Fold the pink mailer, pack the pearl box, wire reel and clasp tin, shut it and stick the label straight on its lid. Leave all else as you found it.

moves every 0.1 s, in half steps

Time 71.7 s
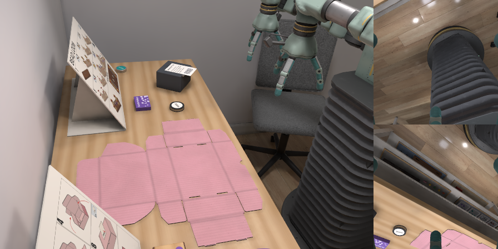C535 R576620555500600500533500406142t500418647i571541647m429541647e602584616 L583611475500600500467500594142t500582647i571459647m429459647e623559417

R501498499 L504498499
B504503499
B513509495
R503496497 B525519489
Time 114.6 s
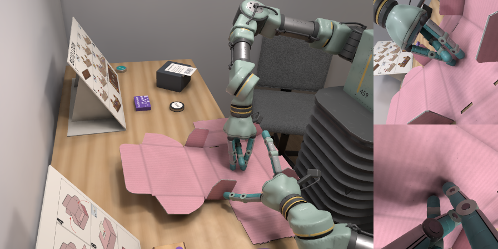C535 R545661441504597475521475406028t500534630i512512655m485506655e555578519 L555644415473517595586549516142t500609627i593446631m405446629e637628335

R510532502503498497500i510499502m494511501
Rm493510500
Ri511499502
R507532502i511499502m492507500
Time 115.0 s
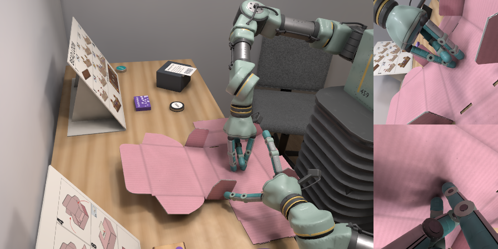C535 R545661441504597475522474406030t500534630i512512655m485511656e554578520 L555644415473517595586549516142t500609627i593446631m405446629e636628335

Ri511499502m493505499
L486498488501496499500
Rm501497500 L465500470504488496500
Ri513499502m505494501 L444500454508482490500
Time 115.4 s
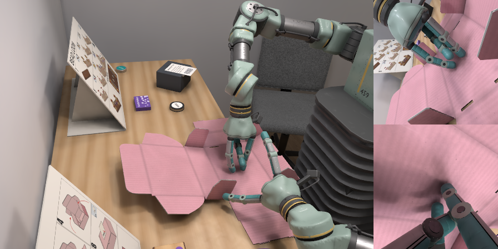C535 R546661441506597475522474406034t500534630i510511655m478515655e554579520 L553644414471517594586548518142t500609627i593446631m405446629e636628336

Ri514500502m506493501 L436502445509478489500
Ri514500501m505493500 L439504451509480489500
Ri513501501m504493499 L445508464508486490500
Ri513502501m503492499 L454512482506496492500
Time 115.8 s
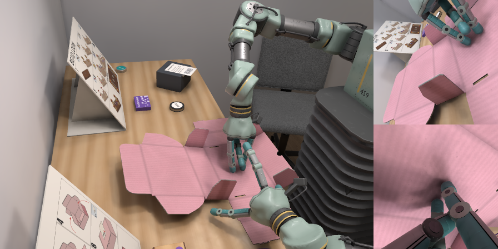C535 R545661440504596474522474406032t500534630i512510655m482513656e554579520 L543645405462514591586542529142t500609627i593446631m405446629e633629337

Ri513503501m504492498 L462518500502504493500
Ri513504501m505491498 L474516519500516494500
Ri513504501m504491498 L481510536500528497500
Ri513505500m505489498 L487502548500538500500
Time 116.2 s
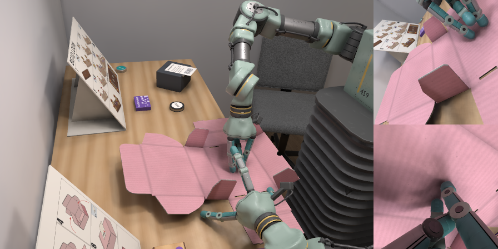C535 R545661440504596474522474406031t500534630i512509655m482513656e554579520 L537648406469514594589538524142t500609627i593446631m405446629e624629342

Ri514506500m506488497 L489500553500542500500
Ri515507500 L501496545499536501500
Ri513506500 L520492531500528506500
Ri509505500m505489497 L537490517498516510500m500499499
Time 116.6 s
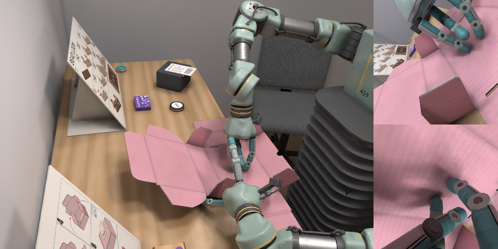C535 R545661440503596474523473406035t500534630i520514655m484510656e554578520 L536648413488514598592538506142t500609627i593446631m405446629e612627351

L548492511499510514500
Ri495499501m505488497 L551494508498504515500m499498499
Ri490497501 L550496511499502517500m498498498
Ri489497501m505488497 L549494512498500521500
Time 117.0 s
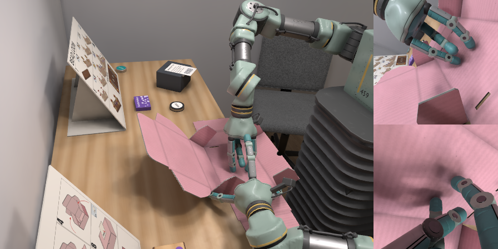C535 R545661440503596474523474406039t500534630i524517656m483509656e555578520 L545647415493514599588547500142t500609627i593446631m404444628e618628346

Ri490497500m507488497 L547494516499498525500
Ri491497499m508488496 L546496515497498530500
L545500516497496530500m500501501
Ri491497498m509487496 L540508517497496527500
